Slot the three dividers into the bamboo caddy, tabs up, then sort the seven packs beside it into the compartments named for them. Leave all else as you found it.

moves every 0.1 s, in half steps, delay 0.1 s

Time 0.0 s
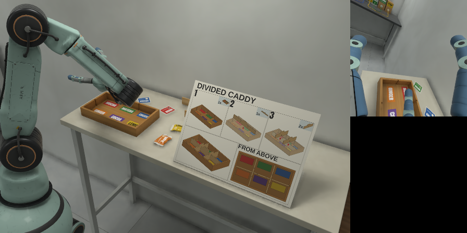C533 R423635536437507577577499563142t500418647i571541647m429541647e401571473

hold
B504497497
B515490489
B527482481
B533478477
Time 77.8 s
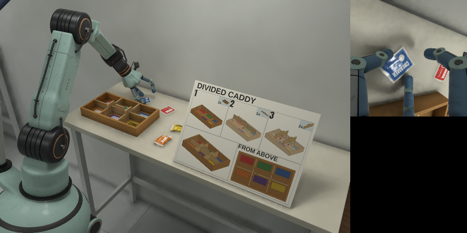C533 R469691586553584512560473425058t500464647i532518647m468519647e418585513

R498508499t500512500i488494500m511493500
R497506498t500512500i488493499m511493499
Rt500512500i488493499m511493499
R497504501i492495500
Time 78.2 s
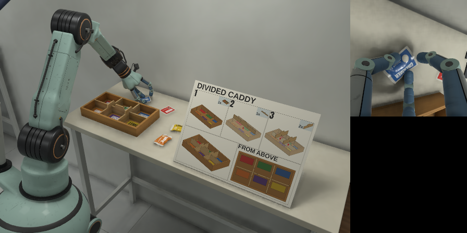C533 R469692586553584512560473425026t500480647i517510647m482511647e418586513

R497504501t500503499i495497498m505497498
R496502500t500503498i494497497m505497498
R497502498t500503499i494497498
R497502498i496498499m504498499
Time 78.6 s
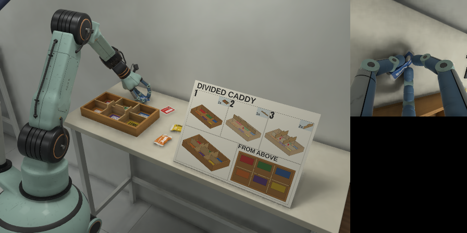C533 R468693586553584512560473425014t500484645i512507645m487508645e418586513

hold
R496502500
Rt500501500m501499500
R496502500m501499500
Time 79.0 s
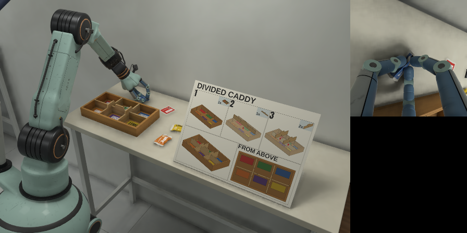C533 R467693586553584512560473425009t500487645i510506645m489507645e418586513

Ri499499500
R497504498
Ri498499499
hold
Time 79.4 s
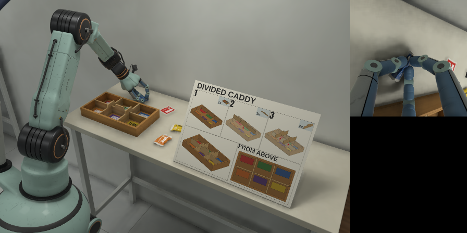C533 R467694586553584512560473425007t500489645i509505645m490506645e418586513

R500502500t500500501m501499500
R500494500
R500484500i499499500
R500472500i498499500m501499500
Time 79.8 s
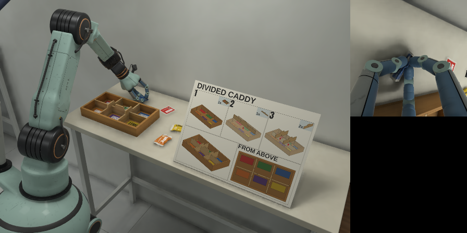C533 R466692586553584512560473425006t500489646i508505645m491506645e418585512

R500466500
R500468500t500501500m502499500
R500472500
R500482500t500502499m502499499
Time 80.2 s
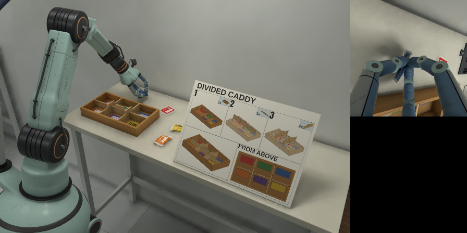C533 R466686586553584512560473425004t500489646i507504645m491505645e417583510

Ri498499500
hold
hold
hold
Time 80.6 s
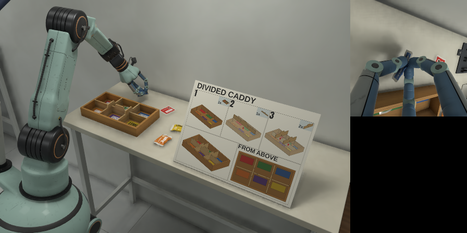C533 R466684586553584512560473425003t500489646i506505645m492505645e416582509

R503488495500502509500
R503474486499508518500
R506466469498512524500
R507466451498512529500
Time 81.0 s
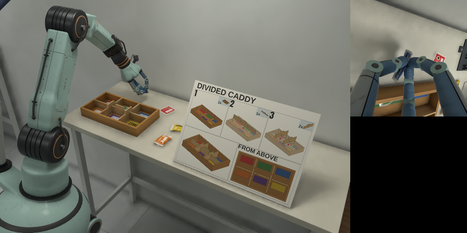C533 R467681583546588510559477423003t500489646i506505645m492505645e417581507

R508470436497512530500
R508476424497514530500
R509484418498514533500
R509492414498514533500
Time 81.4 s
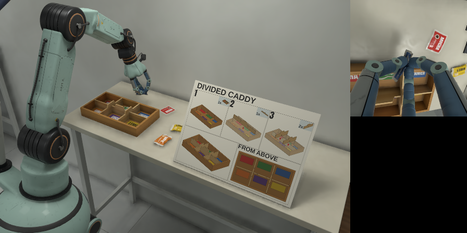C533 R468675569526596505555489417003t500489646i506505645m492505645e418577497

R510500421497514530500
R509510430495512529500
R508522445495512529500
R506534460498514529500
